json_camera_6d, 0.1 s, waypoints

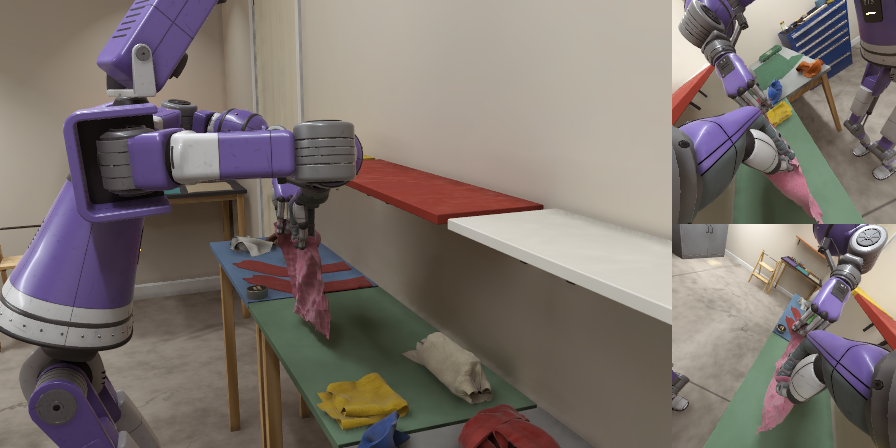R -78 41 1415, -3 98 20, -29 -20 94, 0, tips 14 40 123, 20 53 125, 4 54 124, -13 52 122. L -128 11 1560, -3 98 21, -32 -21 93, 0, tips 15 -38 126, 23 -50 126, 4 -49 126, -13 -48 122. Base. Camera 605, -2 -98 -22
{"right": {"position": [-0.078, 0.041, 1.415], "rotation": [-0.956, 0.033, -0.291, -0.292, -0.200, 0.935], "gripper": 0.000, "thumb": [0.014, 0.040, 0.123], "index": [0.020, 0.053, 0.125], "middle": [0.004, 0.054, 0.124], "ring": [-0.013, 0.052, 0.122]}, "left": {"position": [-0.128, 0.011, 1.560], "rotation": [-0.947, 0.033, -0.318, -0.318, -0.205, 0.926], "gripper": 0.000, "thumb": [0.015, -0.038, 0.126], "index": [0.023, -0.050, 0.126], "middle": [0.004, -0.049, 0.126], "ring": [-0.013, -0.048, 0.122]}, "base": [0.000, 0.000, 0.000]}

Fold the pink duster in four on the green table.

{"right": {"position": [-0.090, 0.026, 1.406], "rotation": [-0.952, -0.036, -0.305, -0.292, -0.199, 0.936], "gripper": 0.000, "thumb": [0.016, 0.048, 0.120], "index": [0.020, 0.048, 0.123], "middle": [0.004, 0.052, 0.124], "ring": [-0.012, 0.049, 0.121]}, "left": {"position": [-0.141, -0.004, 1.553], "rotation": [-0.944, -0.029, -0.330, -0.318, -0.196, 0.928], "gripper": 0.000, "thumb": [0.016, -0.055, 0.120], "index": [0.020, -0.040, 0.122], "middle": [0.005, -0.044, 0.123], "ring": [-0.013, -0.047, 0.122]}, "base": [0.000, 0.000, 0.001]}
